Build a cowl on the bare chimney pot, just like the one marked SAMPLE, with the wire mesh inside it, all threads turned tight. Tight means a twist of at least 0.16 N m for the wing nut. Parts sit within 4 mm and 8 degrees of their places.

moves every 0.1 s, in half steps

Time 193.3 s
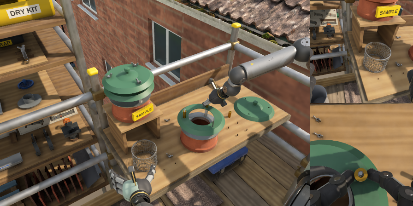C539 R564707508472579555584492553015t500482644i523589640m500515646r477580645e651620481 L475686382477541588597500525126t500576645i523426647m500426647r477426647e536698279

Rt500495500i500501499m500505500r500501499
Rt500494500i500507495m500507500r500512493
Ri500509493m500506500r500514492
Rt500498500i500508494r500515491
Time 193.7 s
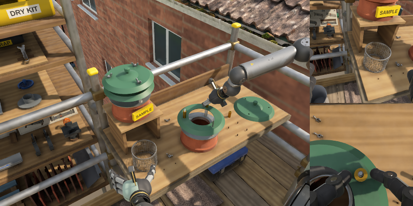C539 R564707508472579555584492553026t500477644i523593637m500520646r477591638e651620481 L475686382477541588597500525126t500576645i523426647m500426647r477426647e536698279

Rt500500501i500504497r500511492
Ri500504497
Ri500504497
Ri500504496r500504497
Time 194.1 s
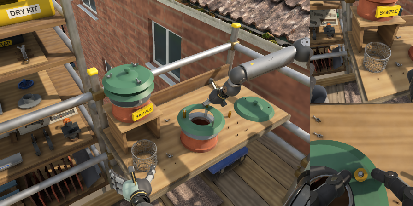C539 R564707508472579555584492553026t500477645i523597634m500521647r477598633e651620481 L475686382477541588597500525126t500576645i523426647m500426647r477426647e536698279

Ri500504496
R511490490500502500500r500504496
R525476476
R547472471500504500500t500497500m500503500e523474498
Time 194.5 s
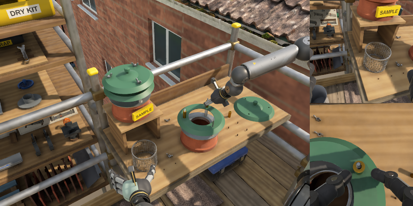C539 R567703504473579555585492553026t500477645i523596635m500521646r477602630e652618481 L474686382477541588597500525126t500576645i523426647m500426647r477426647e536698279

R570480479500510500500
R587492492500516500500
R597500501499520502500
R597514509498522501500
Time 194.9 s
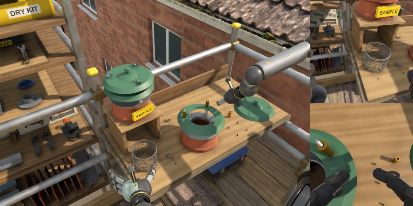C539 R583702502478578558590493544031t500475645i523596635m500524647r477602629e662615482 L475686382477541589597500525126t500576645i523426647m500426647r477426647e535698279

R591530522498526499500
R576546535500526500500
R559562544500524500500
R542572553500524500500
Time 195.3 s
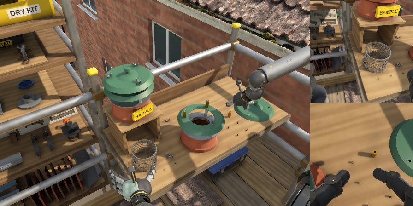C539 R600712509488579560596494527032t500474645i523596635m500524647r477602629e670621485 L475686382477541588597500525126t500576645i523426647m500426647r477426647e535698279

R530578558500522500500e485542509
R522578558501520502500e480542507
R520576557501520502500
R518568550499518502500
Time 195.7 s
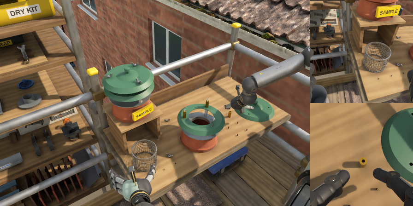C539 R606731523499579562599495509032t500474645i523596635m500524647r477602629e667630486 L475686382477541588597500525126t500576645i523426647m500426647r477426647e536698279

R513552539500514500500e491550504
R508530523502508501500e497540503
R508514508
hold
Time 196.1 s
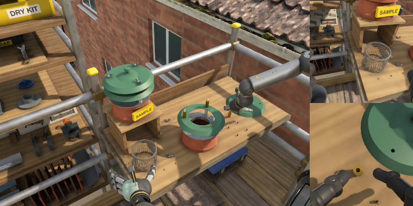C539 R607737528502578562600495504032t500474645i523596635m500524647r477602629e667637487 L475686382477541588597500525126t500576645i523426647m500426647r477426647e536698279

R501496498
hold
R499508504
R497526512
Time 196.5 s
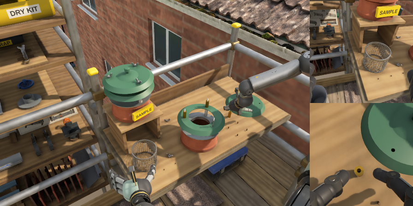C539 R607737528502578562600495504032t500474645i523596635m500524647r477602629e666638487 L475686382477541588597500525126t500576645i523426647m500426647r477426647e536698279

R498536514t500504500i500507494m500497500
R499532510t500504499i500506495m500496499r500500501
R501528504t500507498i500504497m500491497r500497503
R501528502t500501500i500503497m500498500r500501500
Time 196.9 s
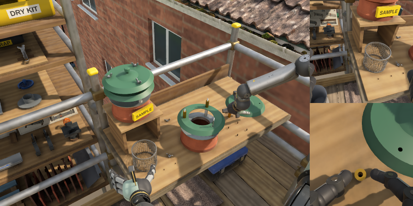C539 R606745531502578562600495504022t500479644i523601631m500518645r477601630e664642487 L475686382477541588597500525126t500576645i523426647m500426647r477426647e535698279

R502522501t500503500m500497500r500499500
Rt500499501i500502498m500503502r500501499
R500500500m500502501r500501499
Rt500501500m500500501
Rt500505500m500495500
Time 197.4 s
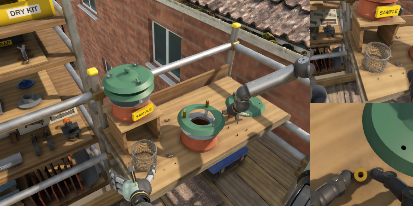C539 R606748531502578562600495504023t500479645i523602629m500520647r477600631e663644487 L475686382477541588597500525126t500576645i523426647m500426647r477426647e536698279

hold
Rt500505500m500495500r500502498
Rt500505500m500495500
Rt500502500m500495500
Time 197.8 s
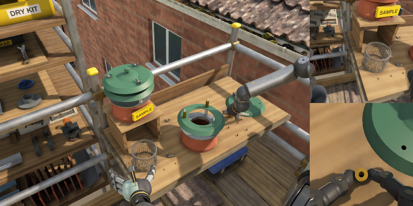C539 R606748531502578562600495504013t500484645i523602629m500515647r477601631e663644487 L475686382477541588597500525126t500576645i523426647m500426647r477426647e536698279

Rt500502499m500496498
Rt500506498i500497503m500491496r500500499
Rt500510495i500494505m500485493r500497503
Rt500511495r500494505
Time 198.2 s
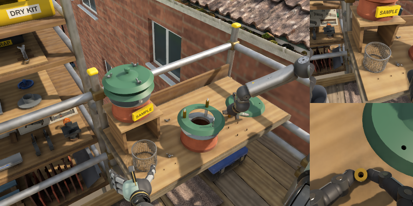C539 R606748531502578562600495504011t500484645i523601630m500513646r477599633e663644487 L475686382477541588597500525126t500576645i523426647m500426647r477426647e536698279

Rt500511496i500494505m500485494r500494505
Ri500494505r500494505
Ri500493505
Ri500494504r500496502
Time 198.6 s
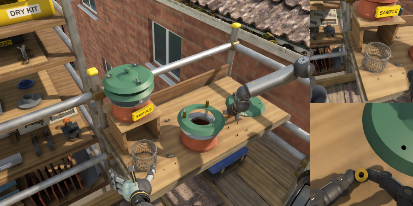C539 R606748531502578562600495504010t500485645i523593637m500513646r477591639e663644487 L475686382477541588597500525126t500576645i523426647m500426647r477426647e536698279

hold
R502494499i500495503
R502476499
R502456494i500495503
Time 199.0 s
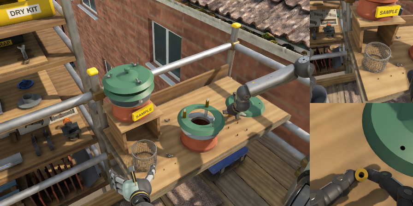C539 R606746531502578562600495504010t500485645i523587641m500513646r477584643e664643487 L475686382477541588597500525126t500576645i523426647m500426647r477426647e536698279

R499446473500494500500
R498444452500488500500
R495438434500482500500i500498501
R492434421500480500500
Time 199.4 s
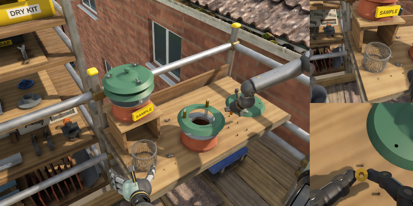C539 R605734522496578562599495512010t500485645i523584643m500513646r477584643e669636487 L475686382477541588597500525126t500576645i523426647m500426647r477426647e536698279

R491430417500478500500
R493430417498478499500i500498501e505458495
R491432417498478499500e496452493
R485432417500478500500e481434487
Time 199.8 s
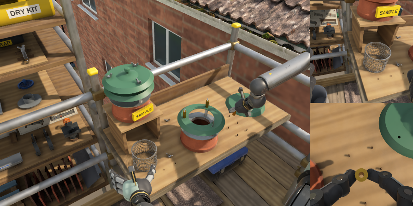C539 R602719504486579560596495529010t500485645i523582644m500513646r477584643e671627486 L475686382477541588597500525126t500576645i523426647m500426647r477426647e536698279

R478432418500478500500e467414477
R472432418500476500500e466416472
R463436420498476499500e460416465
R456440424498478499500e458428464
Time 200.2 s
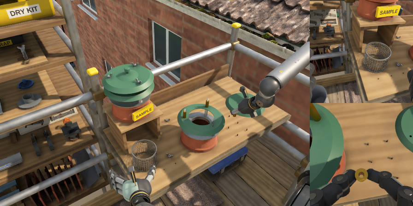C539 R596705486476578557589495545010t500485645i523582644m500513646r477584643e663609480 L475686382477541588597500525126t500576645i523426647m500426647r477426647e536698279

R446444432500478500500e457450468
R434450437500476500500e458466472
R426454443500476500500e457472474
R426458445498478499500e457478474
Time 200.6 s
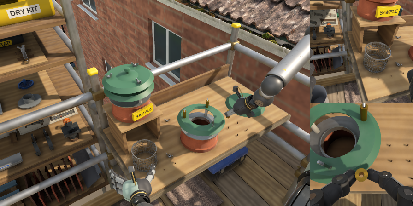C539 R583695474468578553582495558010t500485645i523582644m500513646r477584643e654599473 L475686382477541588597500525126t500576645i523426647m500426647r477426647e535698279

R440466455498482501500e467484477
R455472467499488502500e475490485
R477484484499494502500e487498493
hold
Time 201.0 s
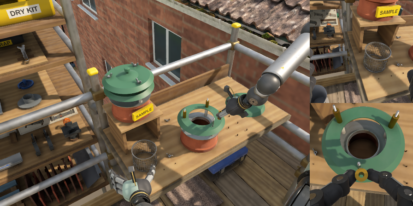C539 R570689465462579549574495567010t500485645i523582644m500513646r477584643e648596470 L474686382477541588597500525126t500576645i523426647m500426647r477426647e535698279

R504498501500498500500
hold
hold
R502500499
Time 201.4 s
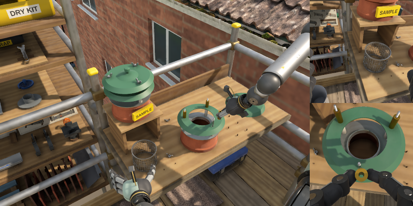C539 R570688465462579548574495567010t500485645i523582644m500513646r477584643e648596470 L475686382477541588597500525126t500576645i523426647m500426647r477426647e535698279

R499500502
R496500507
R496500509
R496502507
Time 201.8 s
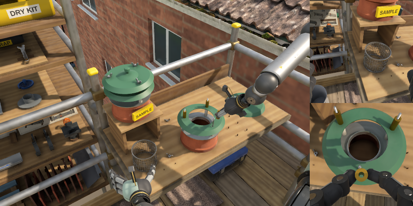C539 R569689467462579548574495567010t500485645i523582644m500513646r477584643e648597470 L475686382477541588597500525126t500576645i523426647m500426647r477426647e535698279

R496502507
R494500507
R494500507
R496500507
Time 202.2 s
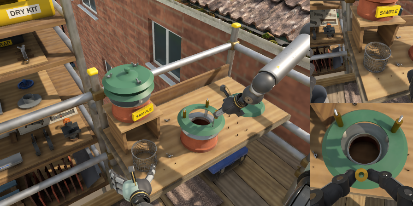C539 R567690468462579548574495567010t500485645i523582644m500513646r477584643e647598471 L475686382477541588597500525126t500576645i523426647m500426647r477426647e535698279

R496502507499500502500
R497504505
R497506505
R497506503
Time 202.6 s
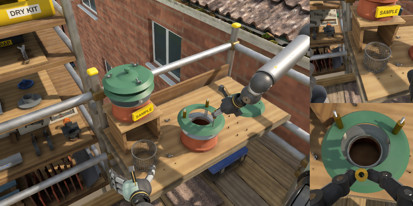C539 R566691470461579548574495567010t500485645i523582644m500513646r477584643e647599471 L475686382477541588597500525126t500576645i523426647m500426647r477426647e535698279

R500508500
R504510499
R504510499
hold
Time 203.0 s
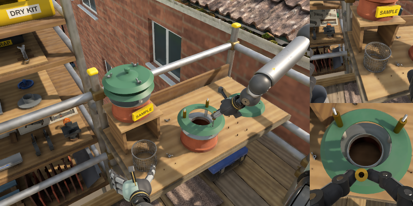C539 R566693469461579548574495567010t500485645i523582644m500513646r477584643e646601472 L475686382477541588597500525126t500576645i523426647m500426647r477426647e535698279

hold
R504502501
R504526501
R504552501
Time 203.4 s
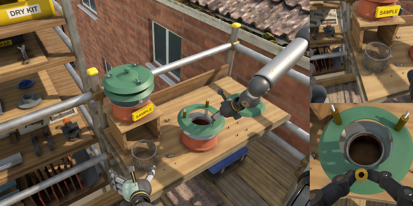C539 R566697470461579548574495567010t500485645i523582644m500513646r477584643e645602472 L475686382477541589597500525126t500576645i523426647m500426647r477426647e535698279

R502560499
R502550499
R504528499
hold
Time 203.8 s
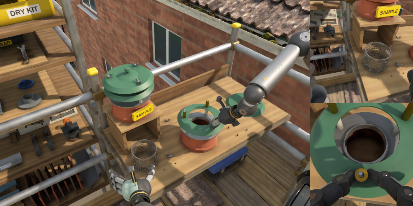C539 R566706470461579548574495567010t500485645i523582644m500513646r477584643e641609474 L474686382477541588597500525126t500576645i523426647m500426647r477426647e535698279

hold
hold
Rt500508497i500499500m500488496r500504498
Rt500503499m500496499r500501499
Rt500499500i500501500m500501500r500499500
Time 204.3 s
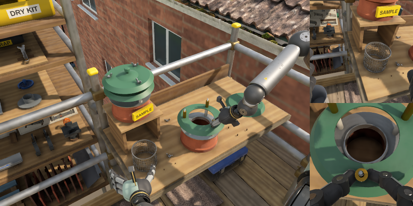C539 R566706469461579548574495567011t500485645i523580644m500514647r477586642e642609474 L475686382477541588597500525126t500576645i523426647m500426647r477426647e535698279

Ri500501500r500499501
Rt500499500
Rt500499500m500501500
Rt500497500i500504498m500503500r500502499
